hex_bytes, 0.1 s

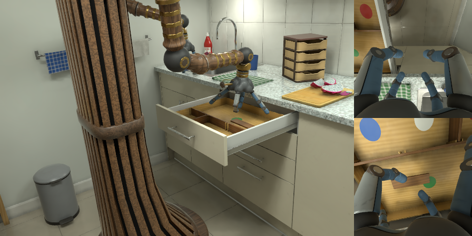R 272 551 1501, -12 99 3, 39 2 92, 49, tips 0 -34 164, 146 0 158, 0 34 163, -146 0 158. L 19 395 1903, -1 100 0, -98 -1 22, 80, tips 0 50 179, 50 0 179, 0 -50 179, -50 0 178. Base. Camera 1413, -3 35 93, 100 8 0

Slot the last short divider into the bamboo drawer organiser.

7E48238097EF7DB8A5BFC800800800800800800800800800800800800800800800800800800973800800800800800800800800800800800800800800800
